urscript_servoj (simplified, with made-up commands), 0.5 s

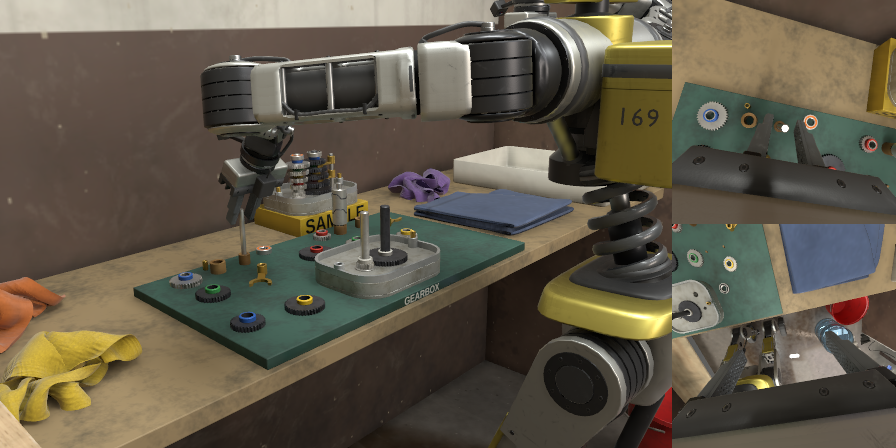R joints 123 72 -86 129 -59 110 -117, 280 -270 1139, 0 0 -100, 0 -100 0, 110. L joints 86 39 -100 88 -119 60 59, 594 192 915, 50 0 -87, 0 -100 0, 30. Torso joints 426. Base. Camera -356 856 1228, 69 -66 -28, -70 -72 -3
right: servoj([2.1436, 1.2617, -1.5063, 2.2514, -1.0272, 1.9158, -2.0480])
right: rq_move(0)
left: servoj([1.4971, 0.6787, -1.7368, 1.5385, -2.0796, 1.0505, 1.0354])
left: rq_move(185)
set_torso([0.426])
set_base([0.000, 0.000, 0.0000])

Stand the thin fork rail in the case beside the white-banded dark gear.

left: servoj([1.4938, 0.6771, -1.7376, 1.5360, -2.0829, 1.0471, 1.0371])
left: rq_move(252)
set_base([0.000, 0.000, 0.0001])
